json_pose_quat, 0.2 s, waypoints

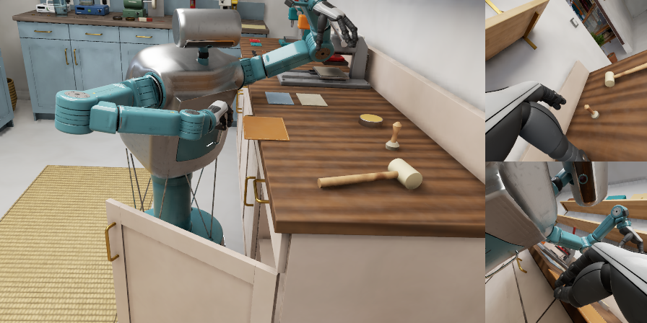R 363 -72 499, -19 66 -73, -16 71 69, 0, tips 16 39 124, 22 51 126, 4 53 125. L 539 220 745, 26 0 -97, -97 0 -26, 96, tips 15 12 123, 21 -106 124, 4 -106 125. Camera 1200 -938 965, -59 68 -44, 73 68 6
{"right": {"position": [0.363, -0.072, 0.499], "rotation": [0.058, 0.108, -0.923, -0.365], "gripper": 0.000, "thumb": [0.016, 0.039, 0.124], "index": [0.022, 0.051, 0.126], "middle": [0.004, 0.053, 0.125]}, "left": {"position": [0.539, 0.220, 0.745], "rotation": [0.092, -0.701, 0.701, -0.092], "gripper": 0.096, "thumb": [0.015, 0.012, 0.123], "index": [0.021, -0.106, 0.124], "middle": [0.004, -0.106, 0.125]}}

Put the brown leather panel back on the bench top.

{"right": {"position": [0.353, -0.049, 0.498], "rotation": [0.043, 0.105, -0.946, -0.302], "thumb": [0.016, 0.043, 0.123], "index": [0.021, 0.049, 0.125], "middle": [0.004, 0.051, 0.125]}}
